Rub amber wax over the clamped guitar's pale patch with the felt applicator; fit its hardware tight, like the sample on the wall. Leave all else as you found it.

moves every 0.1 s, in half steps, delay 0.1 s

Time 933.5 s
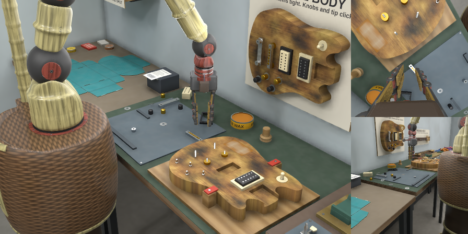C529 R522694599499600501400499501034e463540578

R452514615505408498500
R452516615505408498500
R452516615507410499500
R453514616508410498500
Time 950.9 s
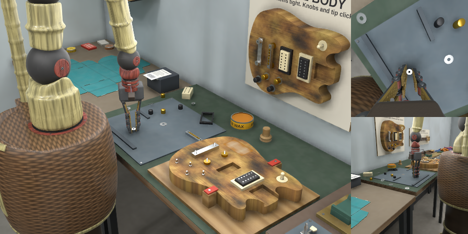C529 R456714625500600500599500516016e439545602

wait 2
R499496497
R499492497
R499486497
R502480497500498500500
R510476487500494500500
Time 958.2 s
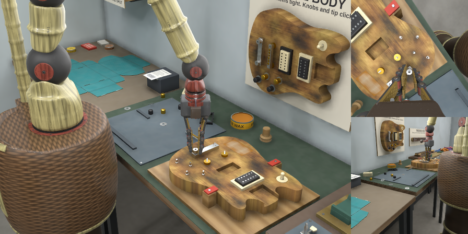C529 R513697557500600501401500513015e459538556

R498498499499610502500
R498498499500610500500
R498498499500606500512
R498498499500586500500
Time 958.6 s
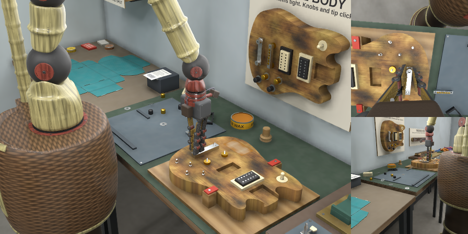C529 R513697558500600500441500581015e460538556

R498498499498560499500
R498498499500512500500
R498498499500464500500
R498498499500424500500
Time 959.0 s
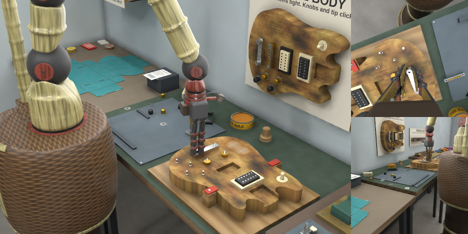C529 R513697557500600500466500594023e460538556

R497496501500400500500
R497496501500390500500
R497496501500388500500
R497498501500388500500
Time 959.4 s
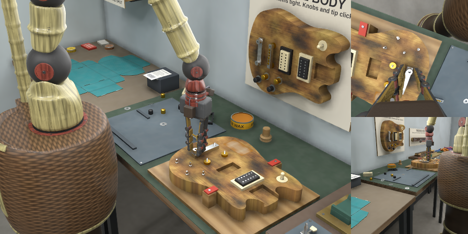C529 R513697557500600500411500546027e460538557

R498496499500390500500
R498496499502390501500
R498496499502388501500
R498498499500388500500
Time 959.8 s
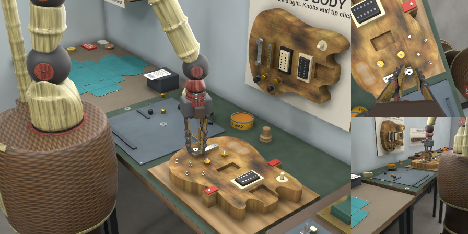C529 R513697557500600500406500466027e460538557

R498498499500390500500
R497496501500390500500
R498496499500388500500
R498496499500388500500
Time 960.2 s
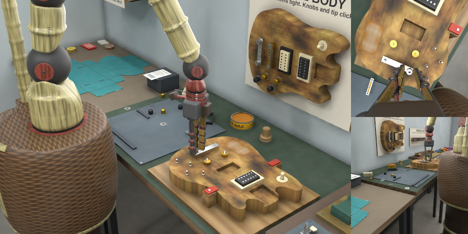C529 R513697557500600500452500412027e460538557

R498498499502390501500
R498498499502390501500
R498496499500388500500
R499496502501388498500
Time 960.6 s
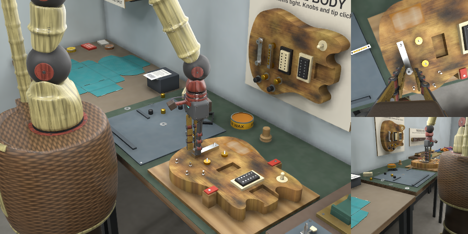C529 R514697557499600500543500410027e460538556

R499496502501388498500
R497496501500390500500
R497496501500390500500
R497498501500388500500
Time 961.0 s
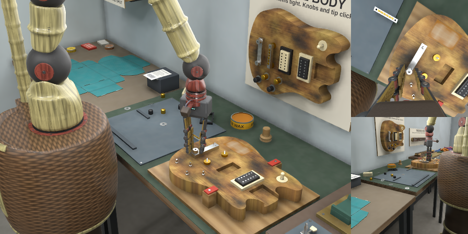C529 R514697557500600500596500471027e460538557

R498498499500388500500
R497496501500390500500
R497496501500390500500
R497496501500388500500
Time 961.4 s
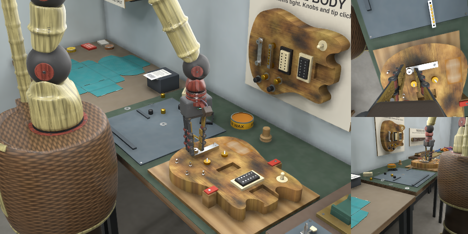C529 R514697558500600500586500551027e460538557

R498498499501392498472
R498498499501412498500
R497496501500436500500
R499496502500466500500
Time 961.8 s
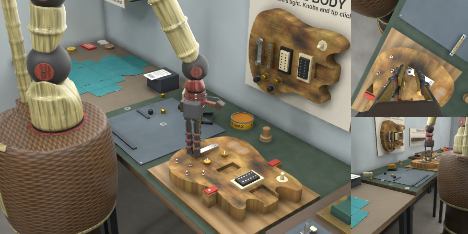C529 R513697557500600500536500593028e460537557

hold
hold
R498496499500500500500
hold
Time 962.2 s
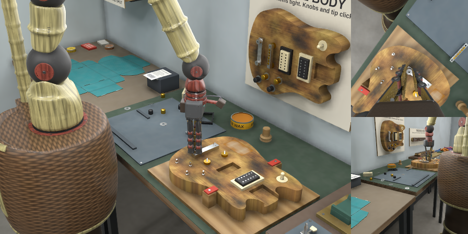C529 R514697558500600500522500598016e460537557

hold
hold
hold
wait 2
R498494499500524500500
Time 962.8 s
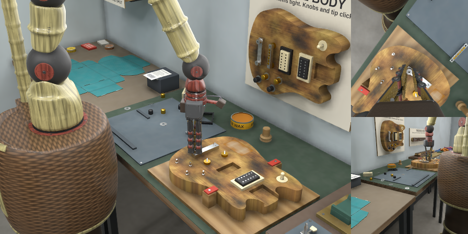C529 R514697558500600500522500598015e460537557

R498494499500550500500
R498494499500578500500
R498494499500600500500
R498496499500608500500
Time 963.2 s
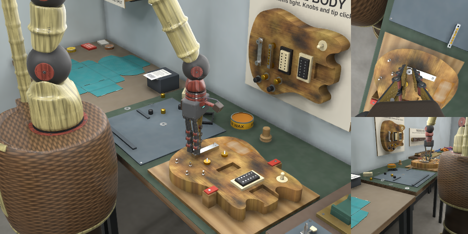C529 R514697558500600500562500579015e460537557

R498496499500610500500
R498496499500612500500
R498496499500612500500
R498496499498612499500
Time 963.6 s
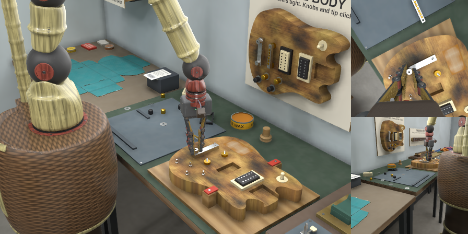C529 R514697557500600500600500508015e460538557

R498496499498610499500
R498496499500610500500
R498496499500612500500
R498496499500612500500
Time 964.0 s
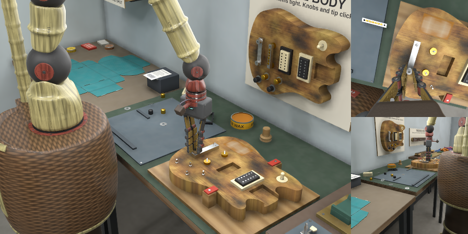C529 R514697557500600500573500432015e460538557

R498496499500612500500
R498496499500612500500
R498496499500610500500
R500496500498610499500
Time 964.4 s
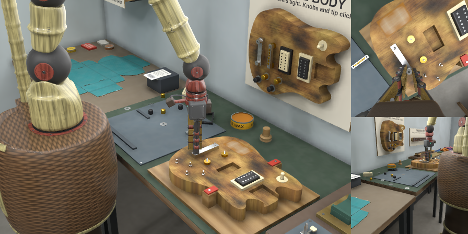C529 R513697557499600500509500400015e460538556

R500496500498612499500
R500496500500612500500
R500496500500612500500
R500496500498610499500
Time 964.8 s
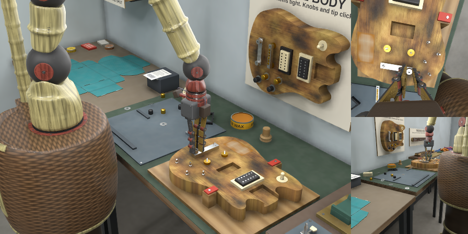C529 R513697557499600501425500434015e460538556

R500496500498610499500
R500496500498612499500
R500496500498612499500
R498496499498610499500
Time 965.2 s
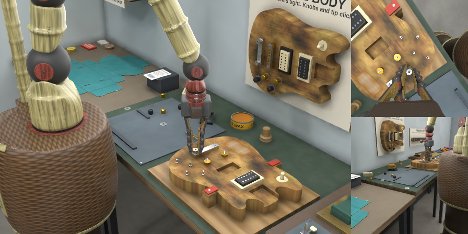C529 R513697558499600500401499511015e460538556

R499496497499610497500
R499496497499612497500
R499496497498608499512
R499496497498588499500
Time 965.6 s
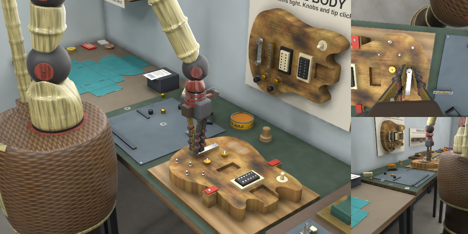C529 R513697558500600501441500581015e460538556

R499496497498560499500
R499496497500512500500
R499496497500464500500
R497498498500424500500
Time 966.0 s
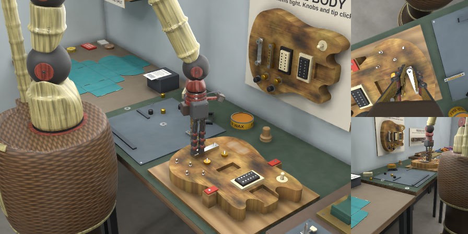C529 R514697557500600501466499594022e460538556

R496498500500400500500
R496496503500390500500
R497496501500388500500
R498498499500388500500
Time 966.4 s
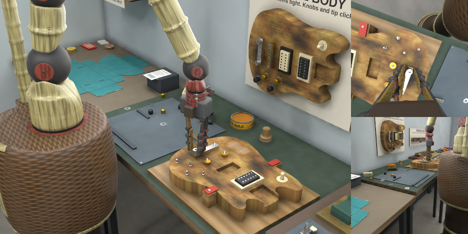C529 R514697557500600500417500556027e460538556

R497498498500390500500
R497496501501390498500
R497496501500388500500
R498498499500388500500
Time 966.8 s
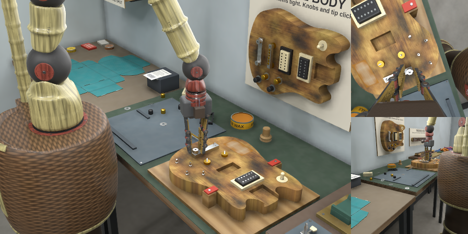C529 R513697557500600500406500466027e460538556

R498498499502390501500
R498496499502390501500
R498496499500388500500
R498498499500388500500
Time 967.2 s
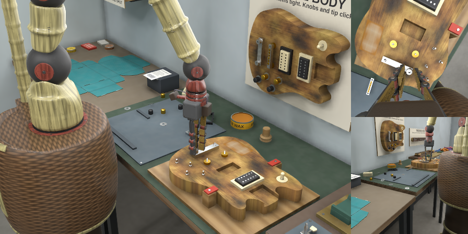C529 R514697557499600500452500412027e460538556

R497498501500390500500
R497496501500390500500
R497496501500388500500
R498496499500388500500
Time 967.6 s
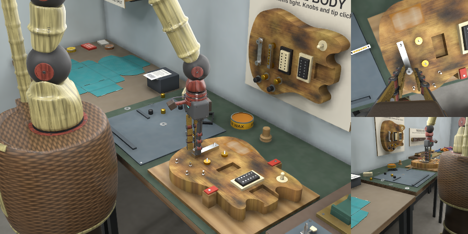C529 R513697557499600500543500410027e460538557

R500498500500388500500
R500498500500390500500
R497496501500390500500
R497496501502388501500
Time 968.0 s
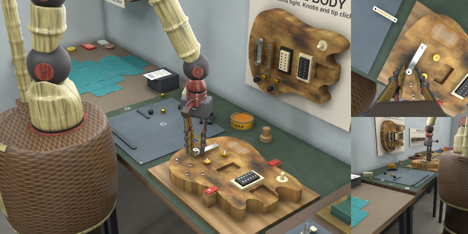C529 R514697557500600499596500471027e460538557

R497496501503388499500
R498498499501390498500
R497498501500390500500
R497496501500388500500
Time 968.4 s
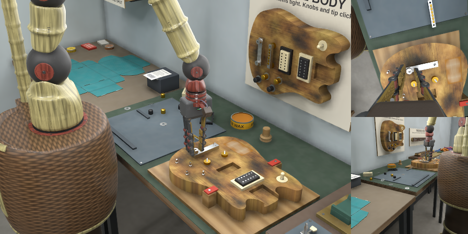C529 R514697557500600500586500551027e460538556

R497496501500392500473
R497498501500412500500
R498498499500436500500
R498496499501466498500
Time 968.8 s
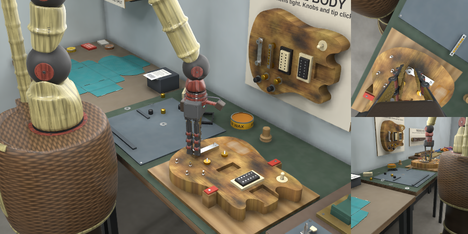C529 R513697557500600500536500593027e460538557

hold
R498496499500500500500
R498496499
hold
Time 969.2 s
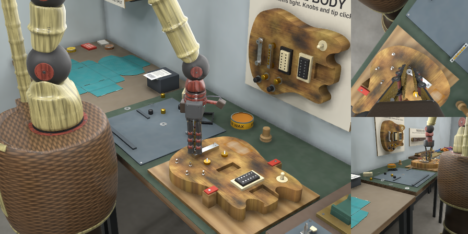C529 R514697558500600500522500598015e460538557

hold
R498496499500522500500
R498496499500550500500
R498496499500578500500
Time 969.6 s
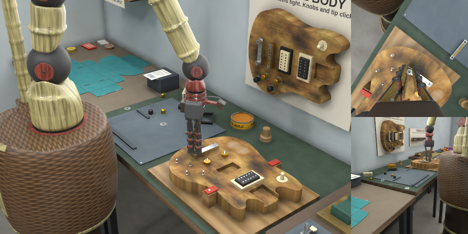C529 R514697558500600500533500594015e460538557

R498496499500600500500
R498496499498610499500
R498496499498610499500
R498496499500610500500
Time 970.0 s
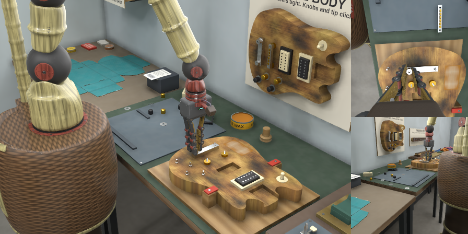C529 R514697557500600500588500548015e460538557

R498496499500612500500
R498496499500612500500
R498496499500612500500
R499496497500612500500
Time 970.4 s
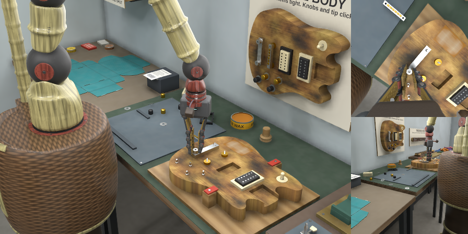C529 R513697557500600500597500477015e460538557

R499496497500612500500
R498496499500612500500
R498496499500610500500
R498496499500610500500
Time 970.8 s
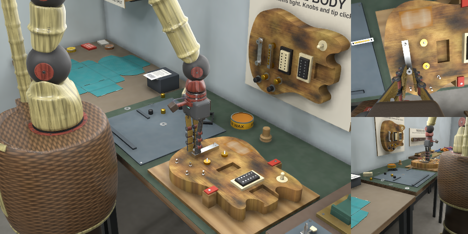C529 R513697557500600500539500408015e460538556

R498496499498612499500
R498496499498612499500
R499496497500612500500
R499496497500612500500
